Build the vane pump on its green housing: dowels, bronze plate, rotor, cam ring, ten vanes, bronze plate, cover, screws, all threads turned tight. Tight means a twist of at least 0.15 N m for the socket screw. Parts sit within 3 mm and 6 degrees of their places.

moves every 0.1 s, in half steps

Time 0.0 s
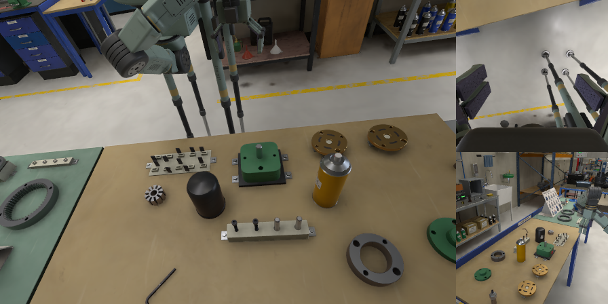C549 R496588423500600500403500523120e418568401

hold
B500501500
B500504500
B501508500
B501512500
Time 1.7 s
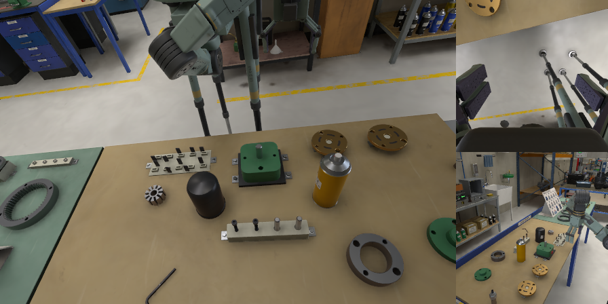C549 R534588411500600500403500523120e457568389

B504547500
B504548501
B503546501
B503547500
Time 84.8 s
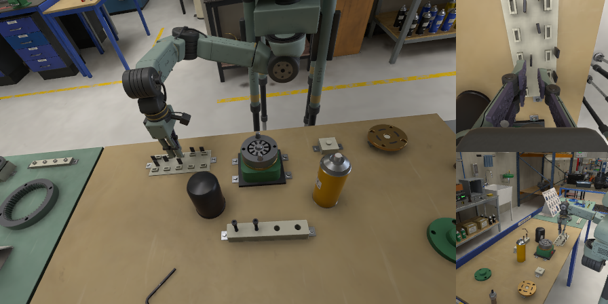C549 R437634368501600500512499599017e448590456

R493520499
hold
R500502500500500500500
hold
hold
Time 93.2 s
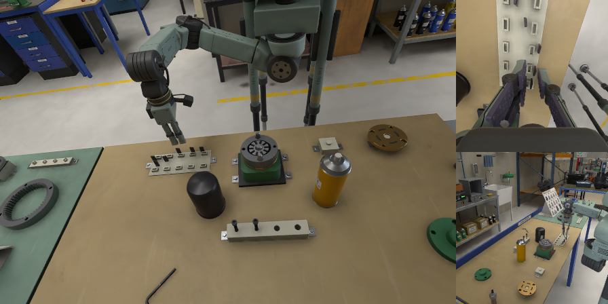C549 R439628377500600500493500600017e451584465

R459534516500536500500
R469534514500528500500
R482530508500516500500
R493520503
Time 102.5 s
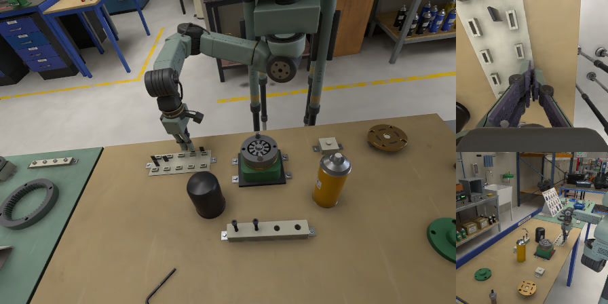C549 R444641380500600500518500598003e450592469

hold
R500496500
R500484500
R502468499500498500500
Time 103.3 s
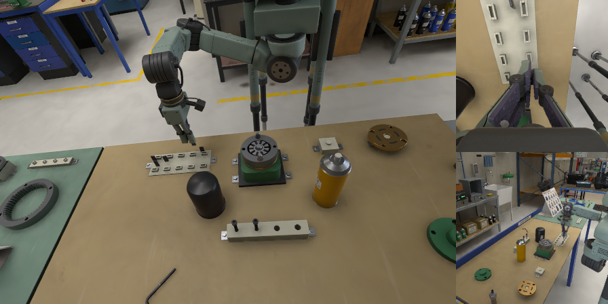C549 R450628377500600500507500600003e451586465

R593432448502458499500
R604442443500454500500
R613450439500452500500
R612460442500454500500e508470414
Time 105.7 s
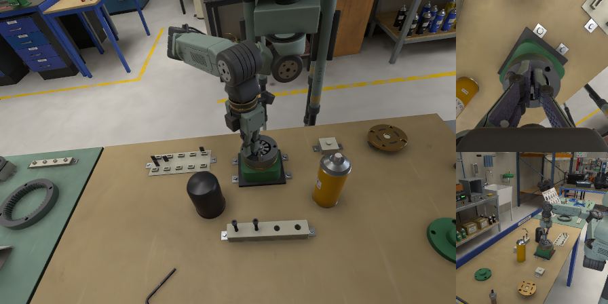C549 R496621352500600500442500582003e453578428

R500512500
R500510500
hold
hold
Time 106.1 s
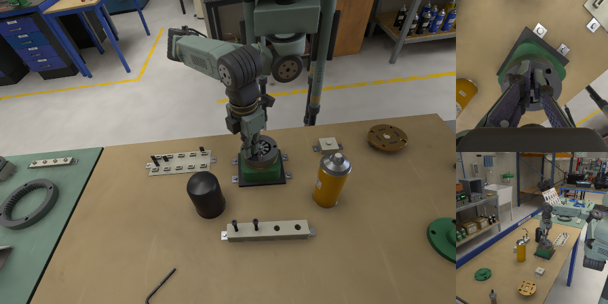C549 R496623352500600500442500582003e452579428

hold
R500500500500500500510
R500500500500500500507
hold
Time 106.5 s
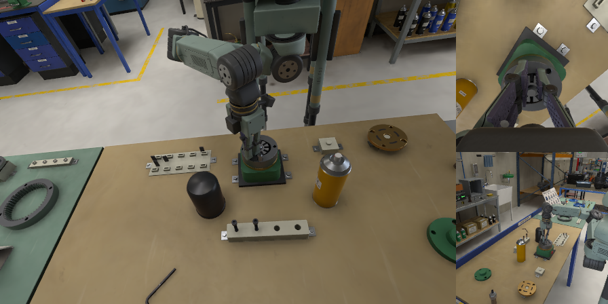C549 R496623352500600500442500582013e452579428

hold
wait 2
R500494500
R500482500
R498468501
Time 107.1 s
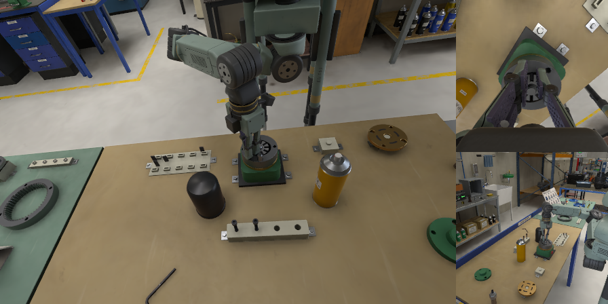C549 R496621352500600500442500582013e453579428

R496458502500502500500
R486458508500506500504
R470468517500512500500
R450482531500520500500e496492550
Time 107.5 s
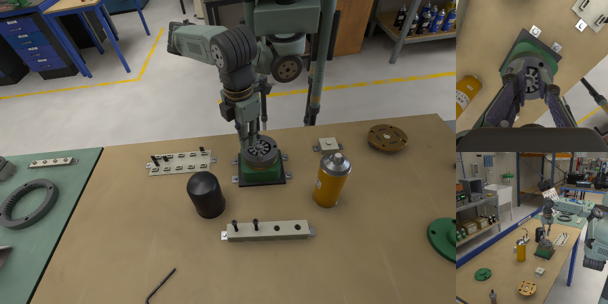C549 R493613353500600500446500584017e453576431

R434498540500528500500e492500567
R421514548500534500500e490510577
R407528556500538500500
R404540560500542500500
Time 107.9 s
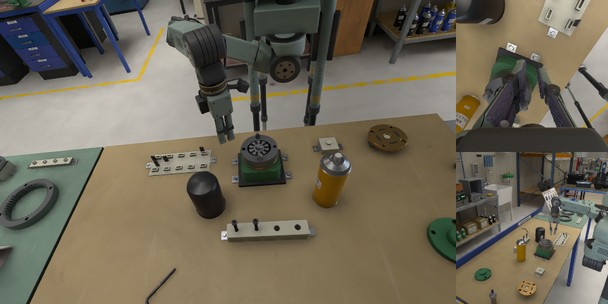C549 R478615363500600500467500594017e451578447

R406548559501542502500
R412554554503540501500
R425554544502536499500
R439554535500532500500
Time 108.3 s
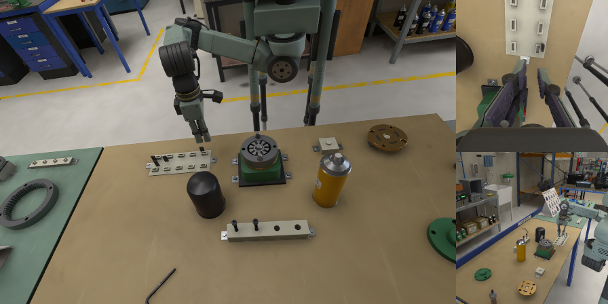C549 R460626374501600500495500600017e450585462

R456552528501526502500
R473542518501516502500
R484534509501510502500
R493522503e501502508
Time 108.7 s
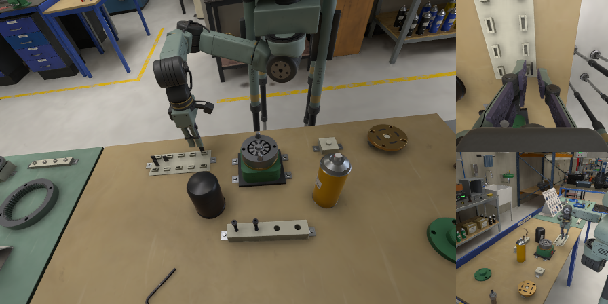C549 R453635378500600500508500600017e450589467

R498512501
hold
hold
R502510499
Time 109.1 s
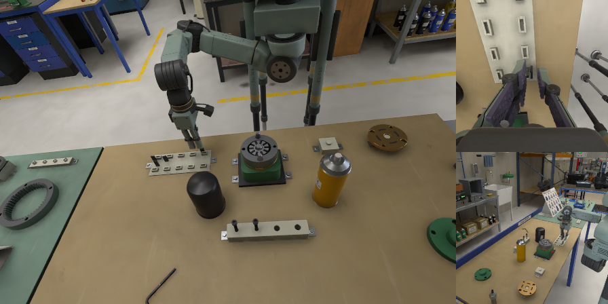C549 R453637379500600500509500600017e451589468

R502520499499498498500
R500524500
R498522501500500500483
R500514500
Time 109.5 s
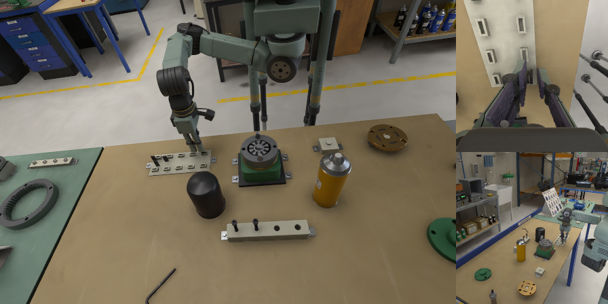C549 R453641379500600500508500600014e450591468

hold
hold
hold
hold
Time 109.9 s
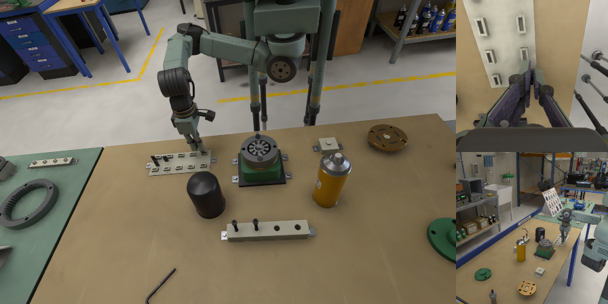C549 R453642378500600500508500600003e450591468

hold
hold
R500496500
R500486500
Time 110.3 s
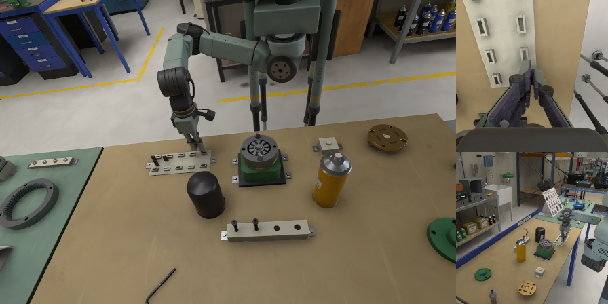C549 R453641378500600500508500600003e450591468

R502474499
R509458496500506500500
R522446490500512500500
R541436484500520500500
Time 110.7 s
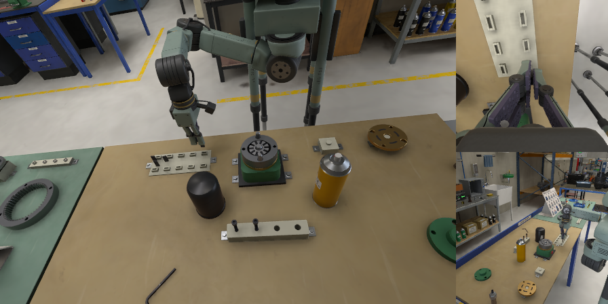C549 R456632377500600500514500599003e451587467

R559434476500526500500
R579434470500530500500e510450458
R591438464500532500500e502470445
R597444462499534498500e495490428
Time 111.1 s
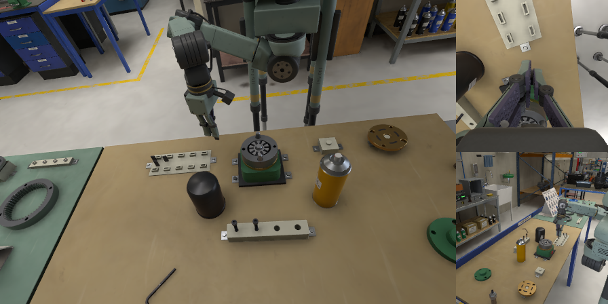C549 R472618371499600500535500594003e453577458

R599454461499534498500e493498420
R593466463499532498500e499494422
R585480469500528500500e508480438
R568498475499522498500
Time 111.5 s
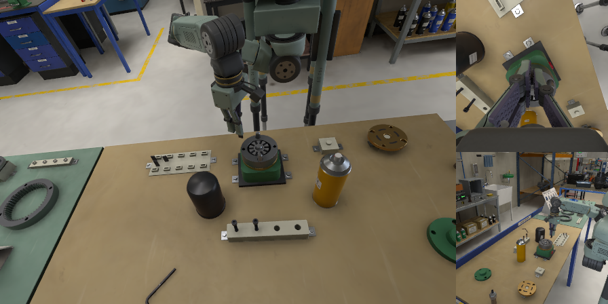C549 R491612364499600500554500584003e453575443

R550512480499516498500
R529520487499510498500
R515522494
R504514498500502500500
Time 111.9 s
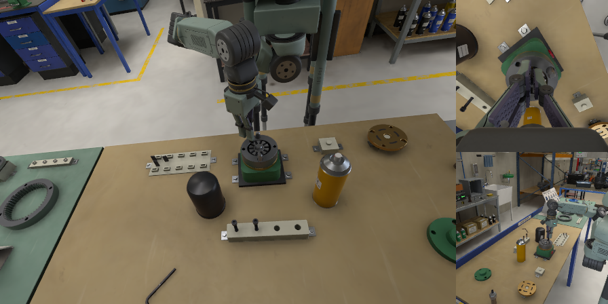C549 R497616361500600500560500580003e454573439

hold
R500500500
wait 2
R500504500500502500500
R501510502
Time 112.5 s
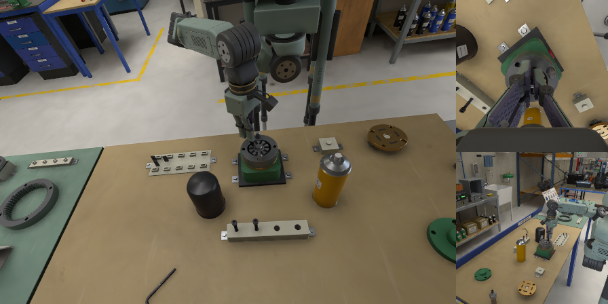C549 R497616361500600500560500580003e454573438

R501512502500502500500
R500512500
R499512498
R500512500
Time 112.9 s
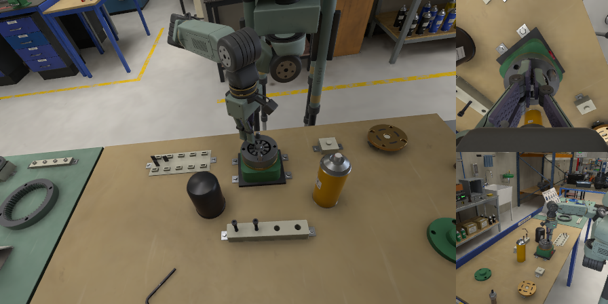C549 R497619361500600500561500579003e453574439

R502512499
R502512499
R500512500
R500512500
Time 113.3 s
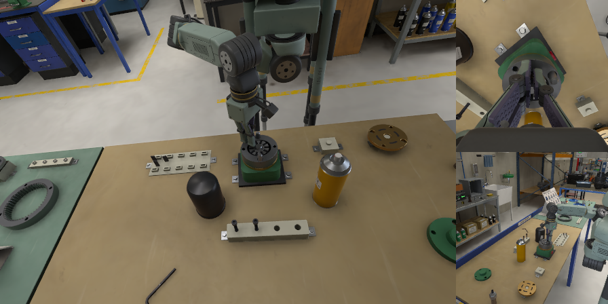C549 R497621361500600500561500579003e453575438

R500510500
hold
hold
hold
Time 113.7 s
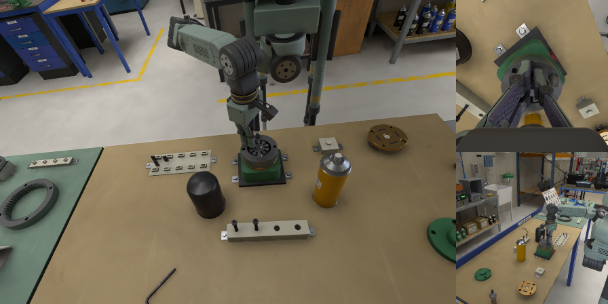C549 R497623361500600500561500579003e453576438

R500500500499500498510
R500500500500500500507
R500500500500500500500
hold
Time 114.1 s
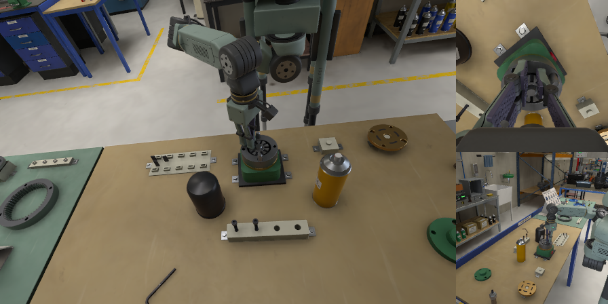C549 R497623361500600500561500579013e453576438

hold
hold
R500492500
R500480500
R496466502
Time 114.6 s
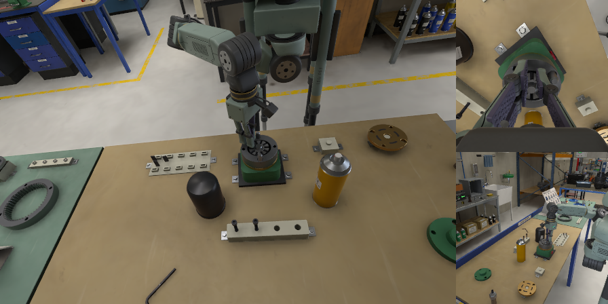C549 R497620361500600500561500579013e453575439

R492458501
R477460503500494500504
R457470506500488500500
R432484510500480500500
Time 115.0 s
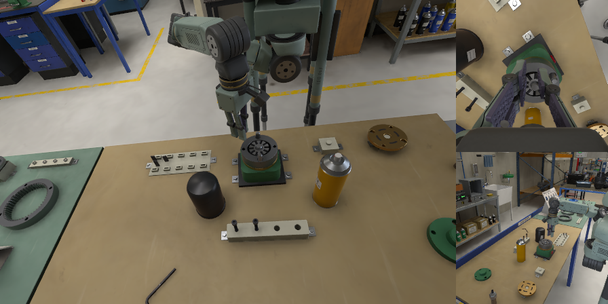C549 R491613362500600500556500583017e453574441

R412496514500474500500
R394508518500470500500
R384518518501466502500e489530544
R379526518501464502500e497514547
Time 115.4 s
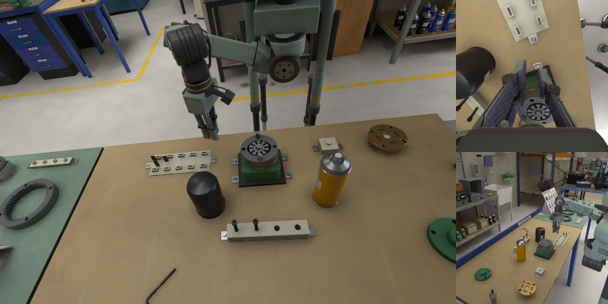C549 R468615366500600500536500593017e450582448

R377530519501464502500e502504545
R379536518501462502500e501508537
R384542518501462502500e496522526
R390546518500464500500e496520521
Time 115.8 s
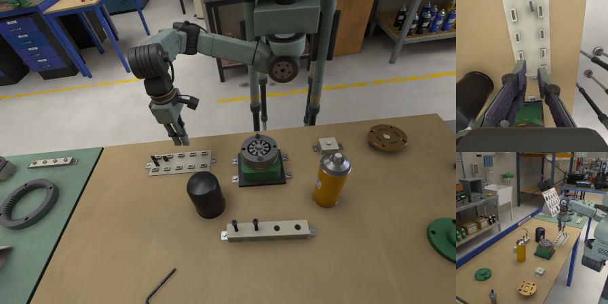C549 R444623370501600500510500599017e449585456

R400550516500468500500e498512516
R416548513499472503500e496516511
R436548508499478503500e494522507
R459544505499486503500e493526503
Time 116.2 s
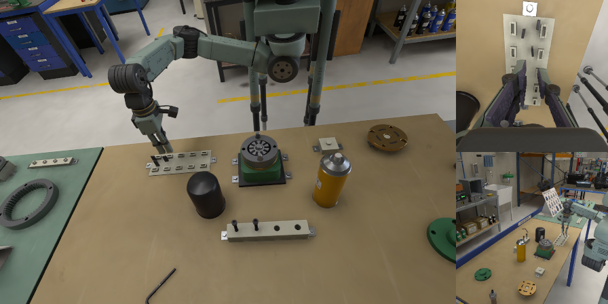C549 R428633372501600500492500600017e448589458

R478534501499492503500e495520504
R491522500
hold
hold
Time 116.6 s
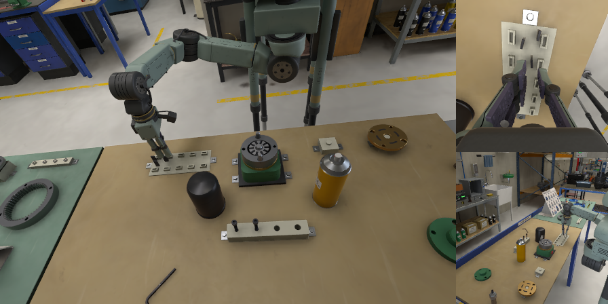C549 R426636372500600500490500599017e448592459

hold
hold
R500504500500496500500
R501508502500492500500
R501516502500490500500
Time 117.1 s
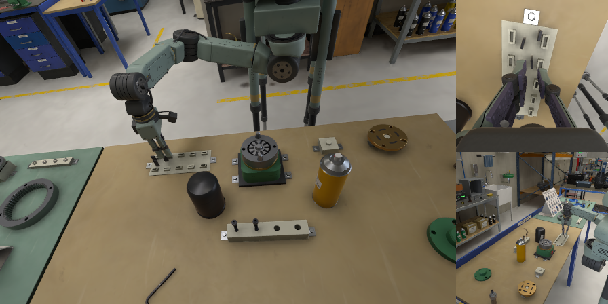C549 R426637373500600500486500599017e448593459

R500520500500492500500
R500520500
R500516500500498500483
R500510500
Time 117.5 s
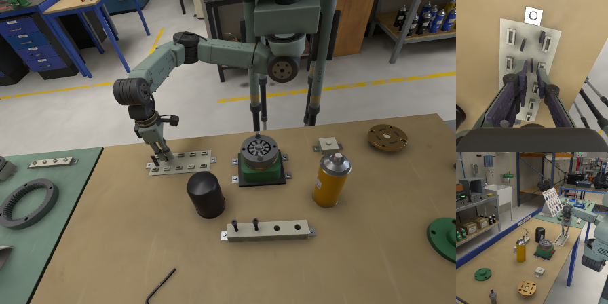C549 R426641373500600500483500599013e447595459

hold
R500500500
hold
hold
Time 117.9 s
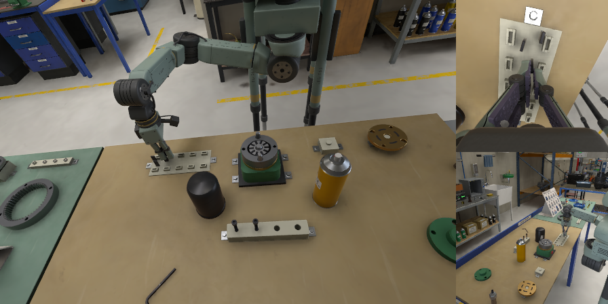C549 R426641373500600500483500599003e447595459

hold
hold
R500498500
R500484500
